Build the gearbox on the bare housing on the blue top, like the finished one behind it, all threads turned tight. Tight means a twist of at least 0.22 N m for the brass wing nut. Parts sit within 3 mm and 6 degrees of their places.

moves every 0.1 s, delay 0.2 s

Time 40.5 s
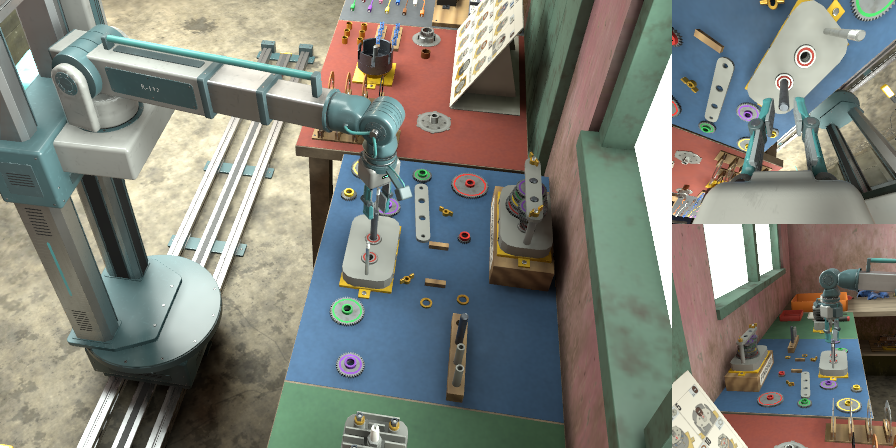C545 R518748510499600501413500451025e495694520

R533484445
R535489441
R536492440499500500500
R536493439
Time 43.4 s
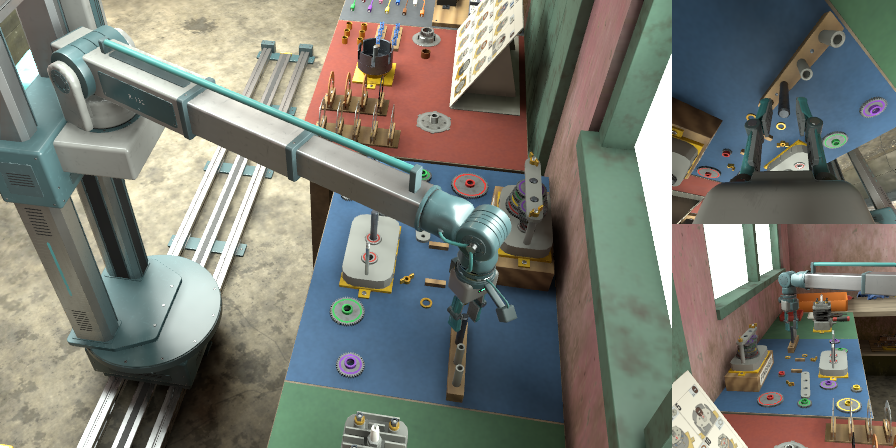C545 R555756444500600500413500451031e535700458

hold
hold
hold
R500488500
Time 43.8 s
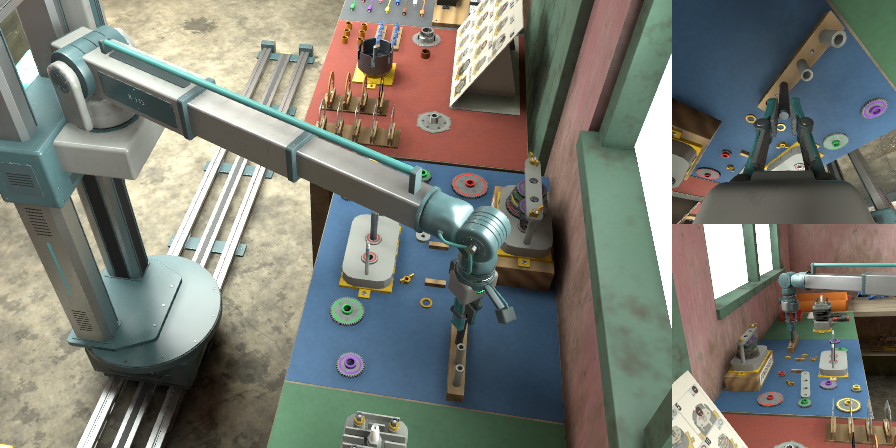C545 R555757444500600500413500451014e535700458

R499477501
R495467507
R488465515
R478469529
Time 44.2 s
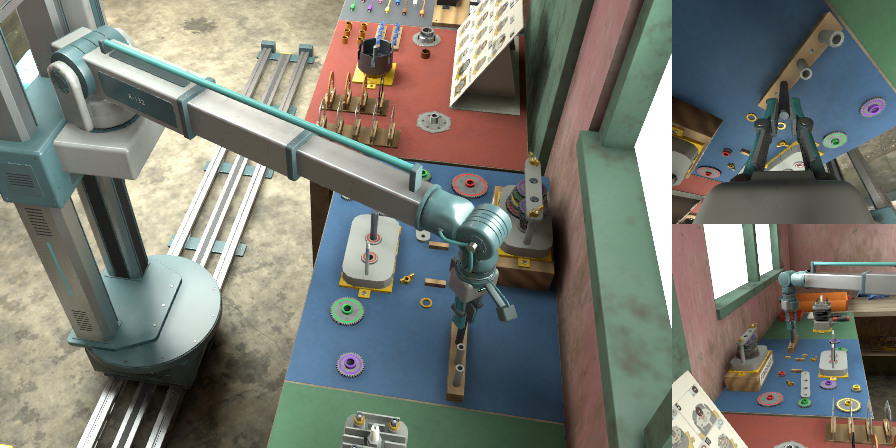C545 R555754444500600500413500451014e535698458

R468475541
R460483550
R456488554
R455492556
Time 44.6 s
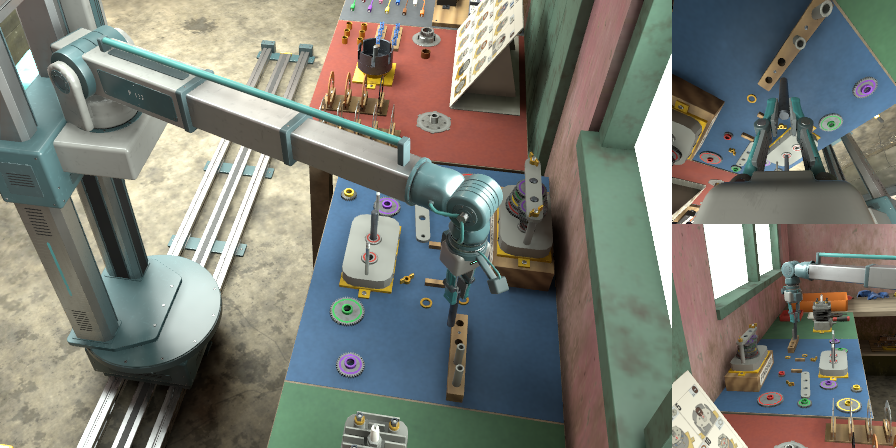C545 R549744451500600500413500451014e529688466

R455495557
R455497556
R456498556
R457501555
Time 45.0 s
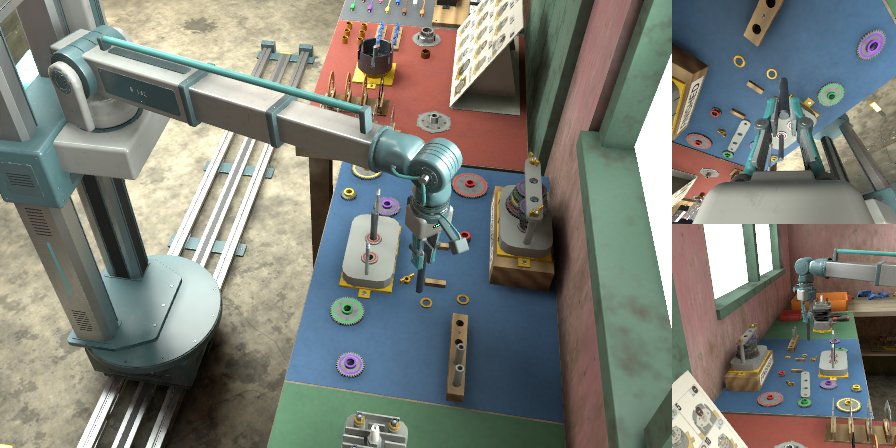C545 R535740470500600500413500451014e514686483

R459504552
R466509543
R475512532
R485512519
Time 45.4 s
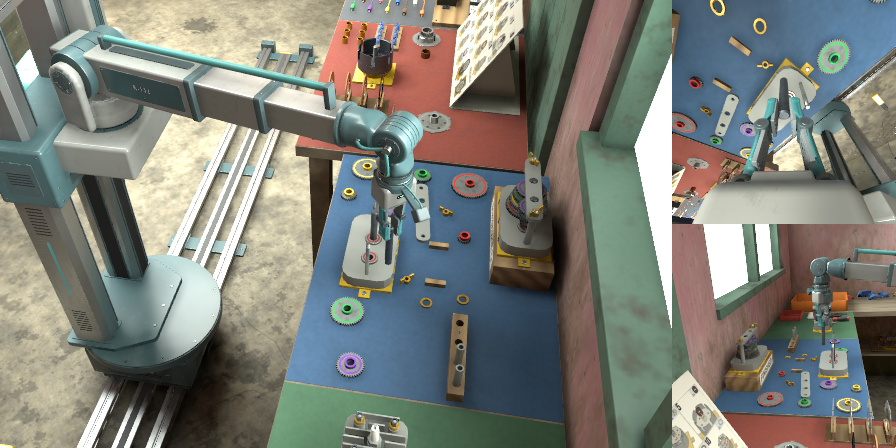C545 R521741488500600500413500451014e499686501

R492510509
R497506504
R499503501
hold
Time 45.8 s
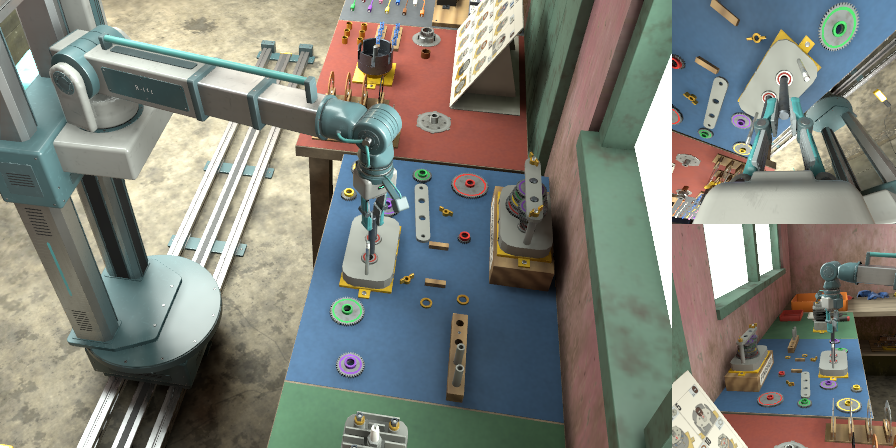C545 R514744497500600500413500451014e493690509

R500500500
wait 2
R500504500
R500508500500500501500
R500510500
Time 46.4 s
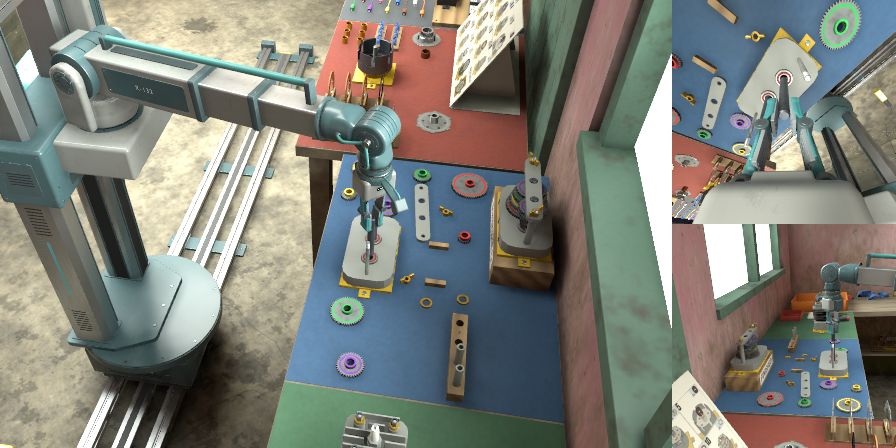C545 R514745497500600500413500451014e492690509

R500510500
R500510500
R499512500
R500513500
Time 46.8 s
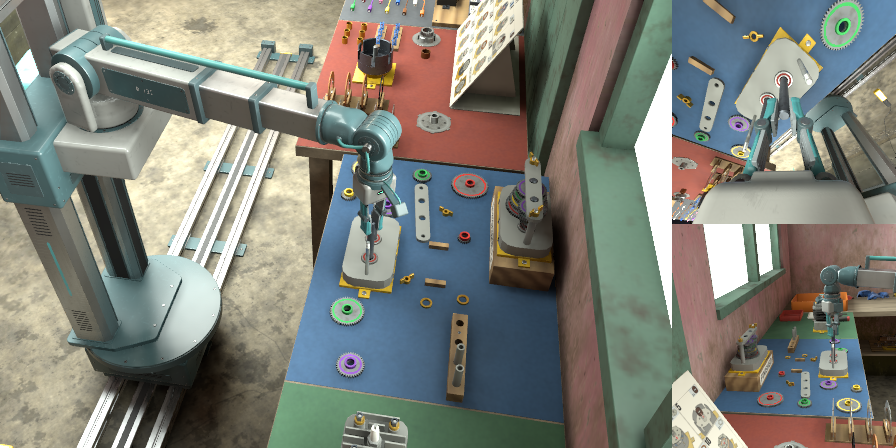C545 R514748497499600500413499451014e493693509

R500513500
R500510500
R500508500
R500505500
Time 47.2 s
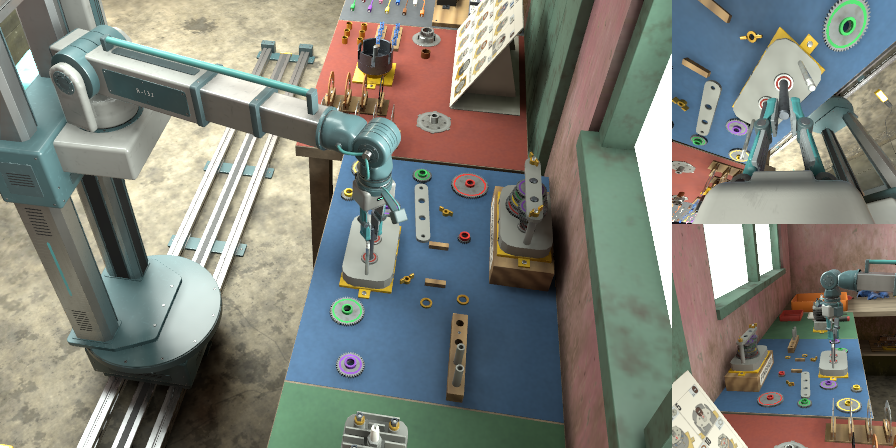C545 R514752497499600500413499451014e493697509

R500504500
hold
hold
R500501500500500500511
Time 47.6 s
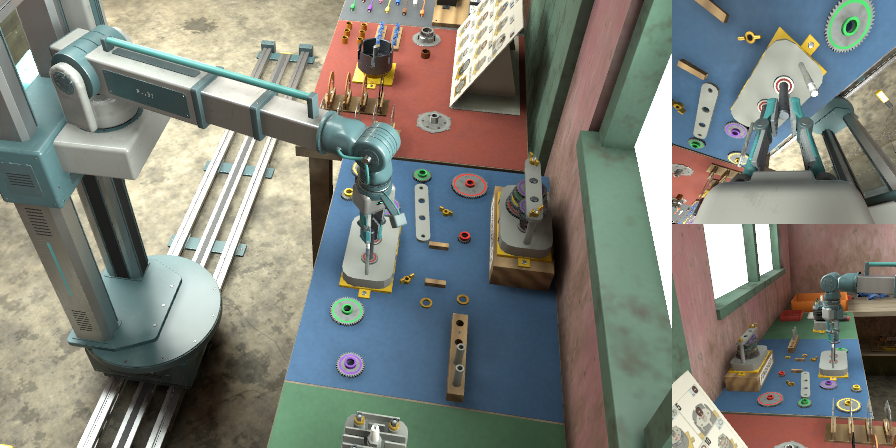C545 R514755497499600500413499451014e493698509

hold
hold
R500499500
R500489500
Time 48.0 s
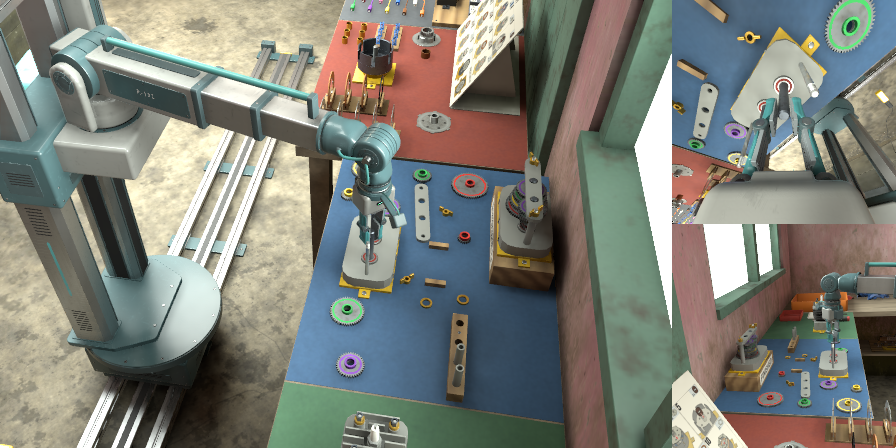C545 R514755497499600500413499451021e493699509

R500477499
R504467494
R509463486
R518468471
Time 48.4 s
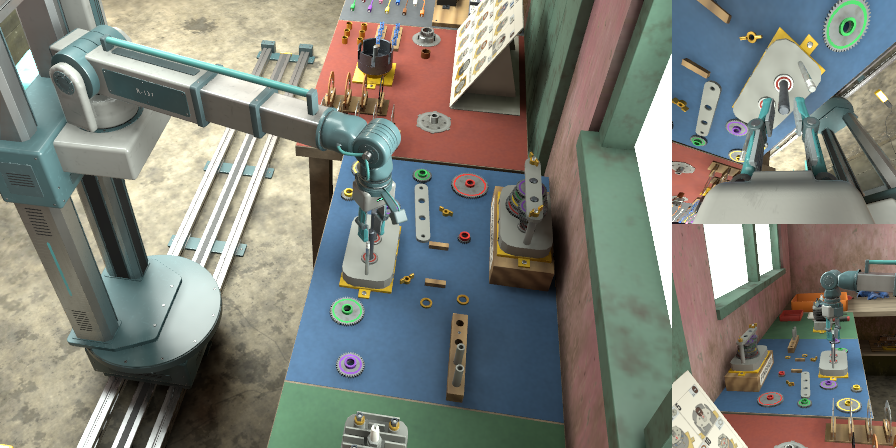C545 R514751497499600500413499451025e493696509

R527476457500500500506
R533487446
R536495441
R537501440
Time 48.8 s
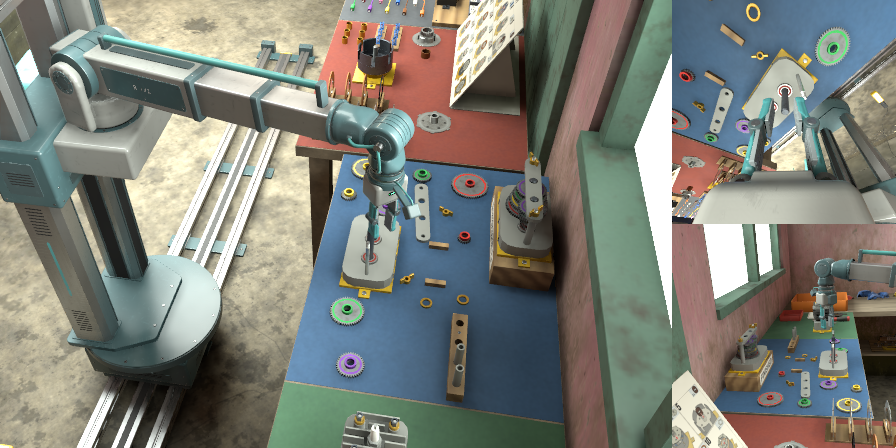C545 R520741487499600500413500451028e498687502

R537504440
R538506440
R538507439
R537509440
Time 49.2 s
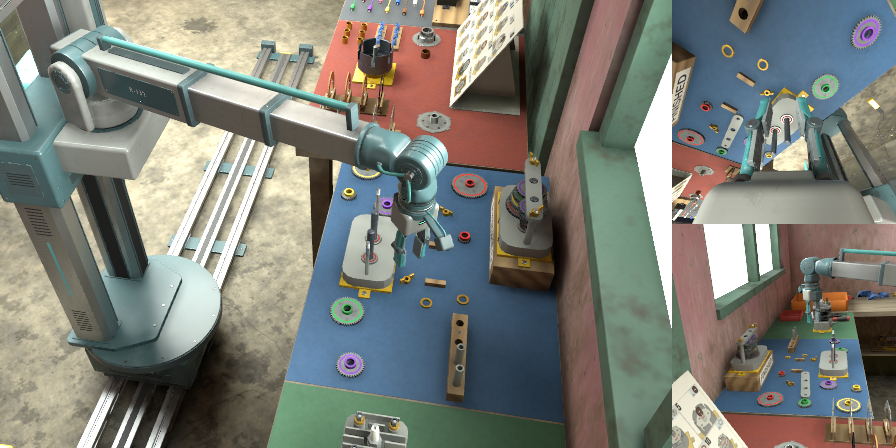C545 R532741467499600501413499451031e510686483

R537511440
R535514443
R533518447
R526522458
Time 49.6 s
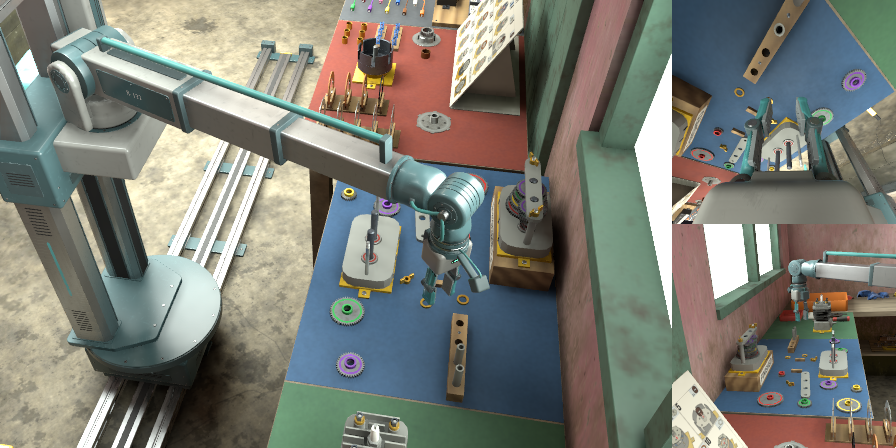C545 R544744447499600500413499451031e523688464

R518523470499500499500
R510519484
R505513493
hold
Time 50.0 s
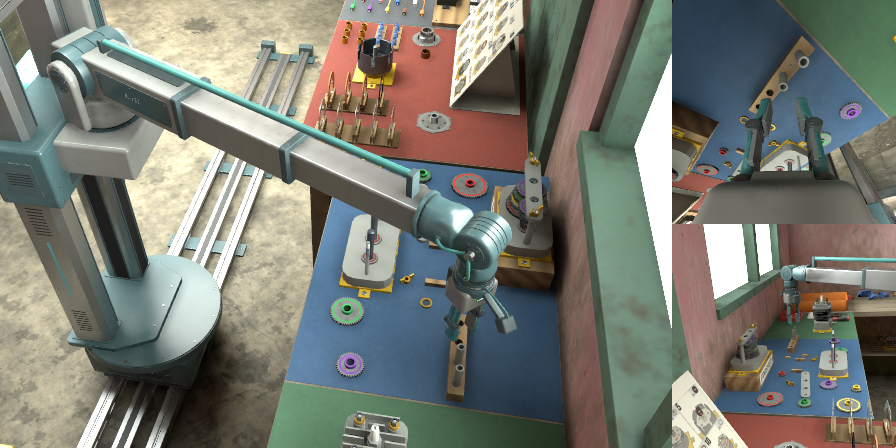C545 R552751433499600500413500451031e532694449

hold
R500501500
hold
hold
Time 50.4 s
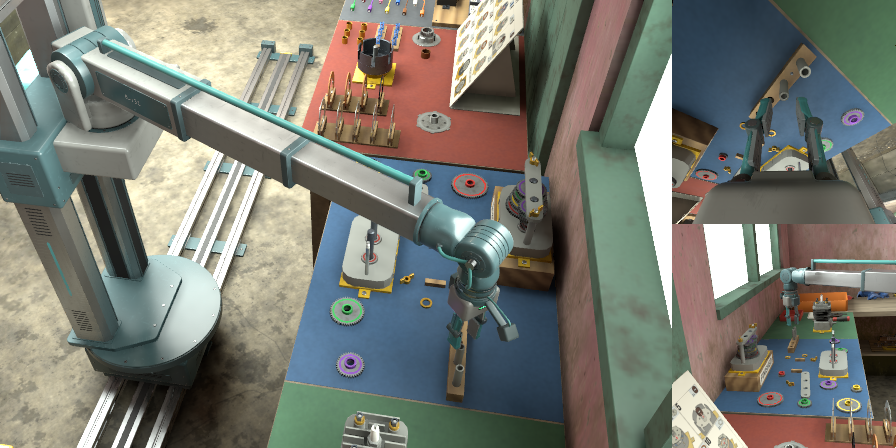C545 R553753432500600500413500451031e533697448

R500509500
R500517500
R500524500
R500525500
R500521500
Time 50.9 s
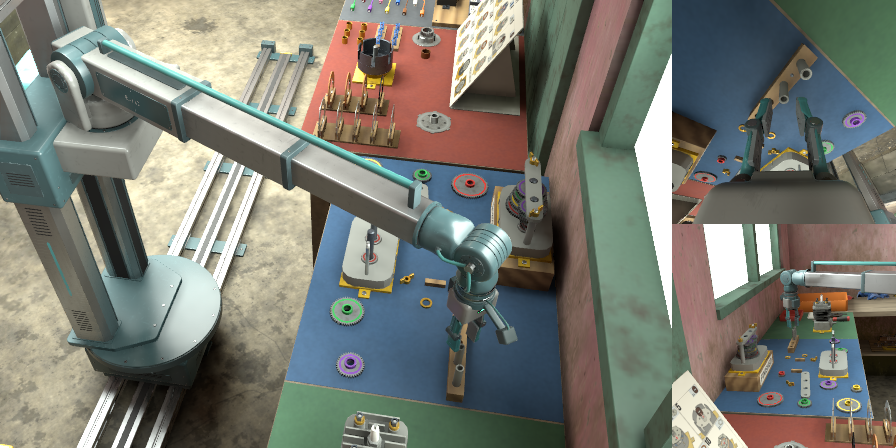C545 R553756432500600500413500451031e533699448

R500517501
R500512500
R500508500500500500469
R500504500
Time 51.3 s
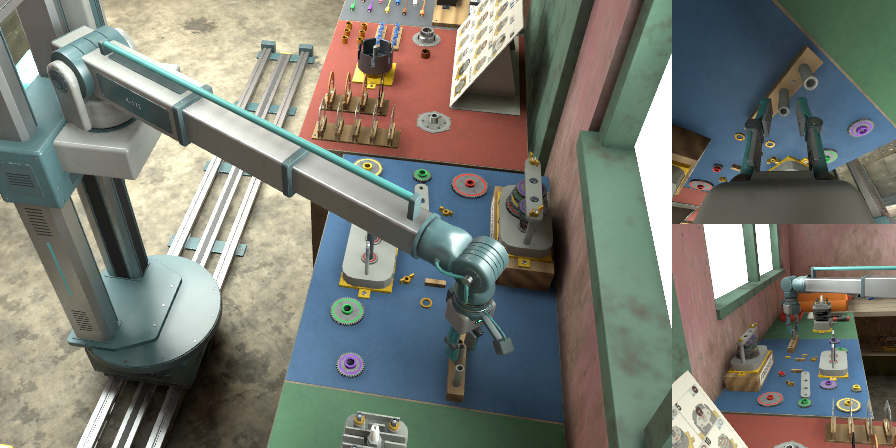C545 R553763432500600500413500451031e533705448

R500502500
hold
hold
hold
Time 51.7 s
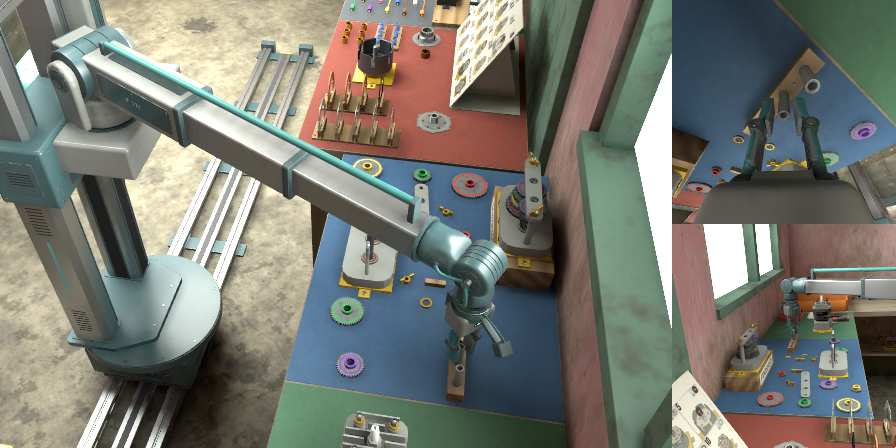C545 R553765432500600500413500451019e533707448

hold
hold
R500489500
R499477501
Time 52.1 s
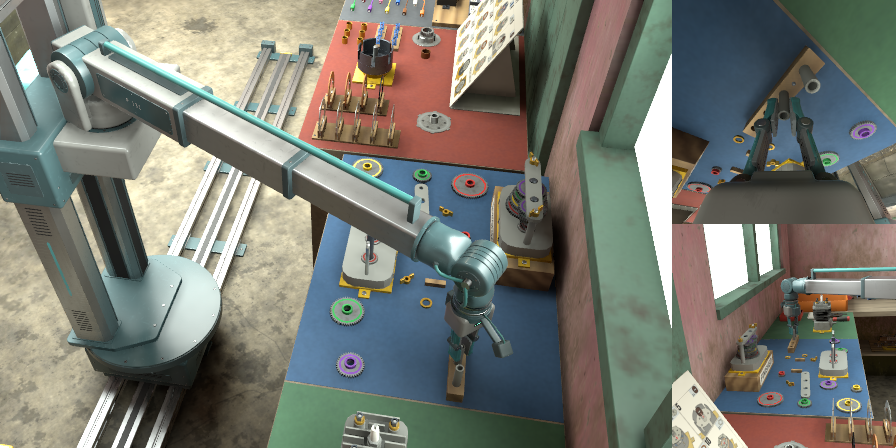C545 R553765432500600500413500451014e533707448

R497465508
R493461518
R488463533
R483466546
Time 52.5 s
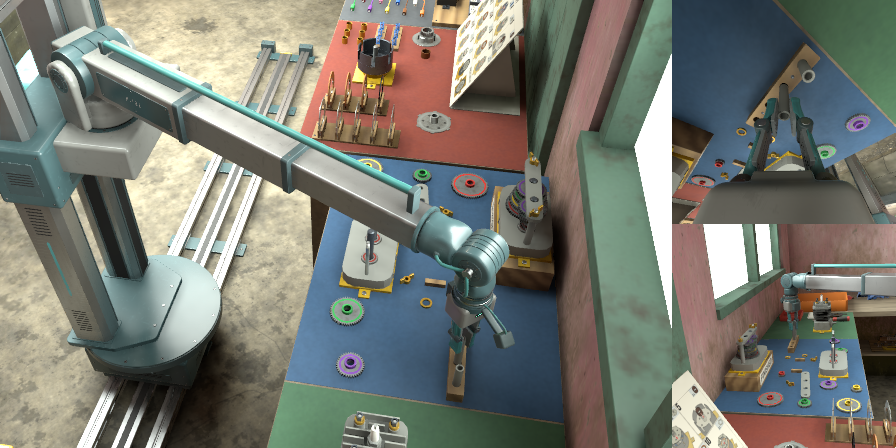C545 R552757434500600500413500451014e533702449

R478471556
R476474561
R476477563
R476480564
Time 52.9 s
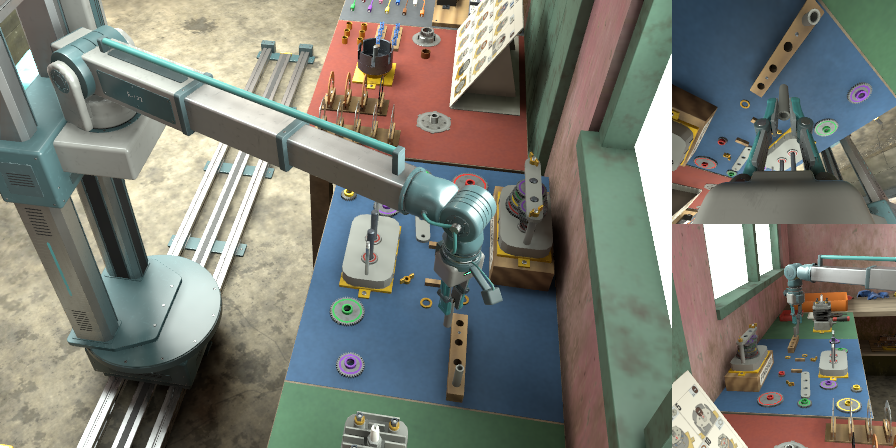C545 R547746448500600499413500451014e528692461

R476481563
R476481564
R476481564
R476481564
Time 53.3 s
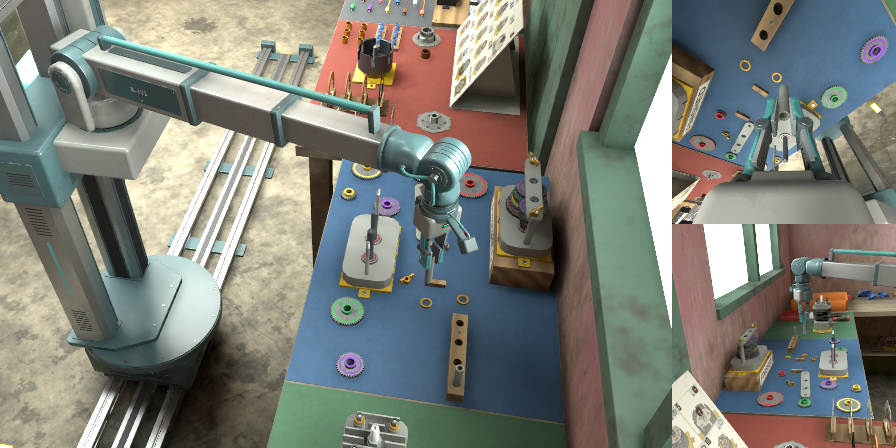C545 R539739470500600499413500451014e519686481

R476481564
R475482564
R476482564501500500500
R475483564
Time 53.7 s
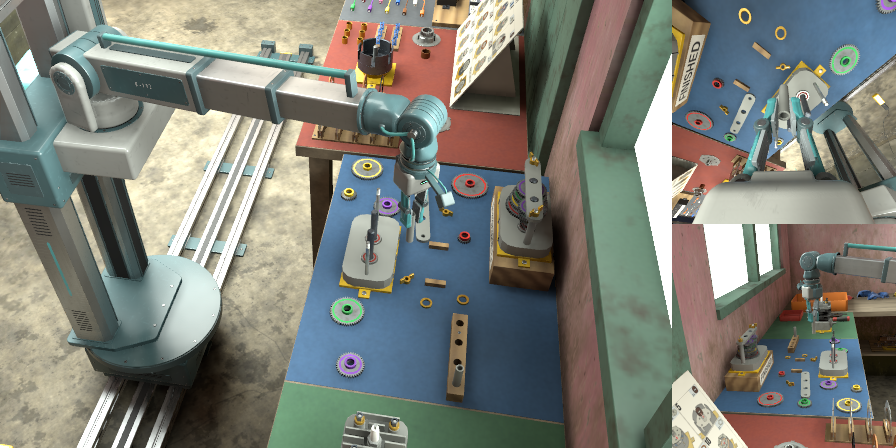C545 R532733491500600499413500451014e511680500

R476487563
R477491560
R481498550
R485504538
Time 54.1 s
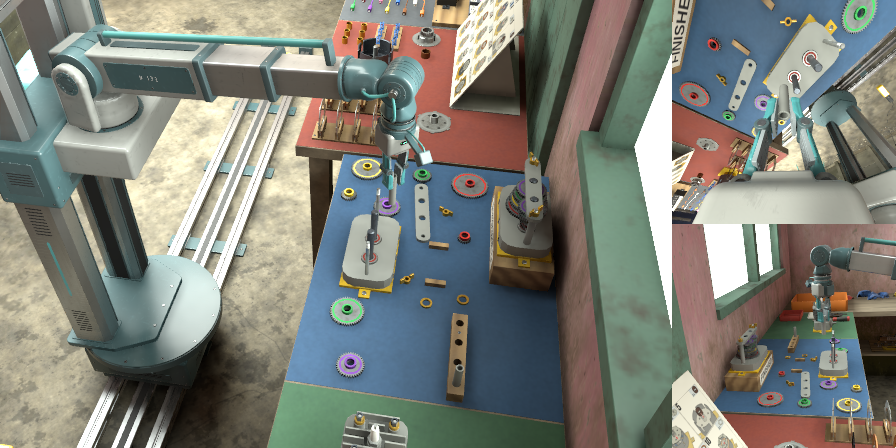C545 R524728512500600500413500451014e503676520

R491508523
R496508512
R499506505
hold
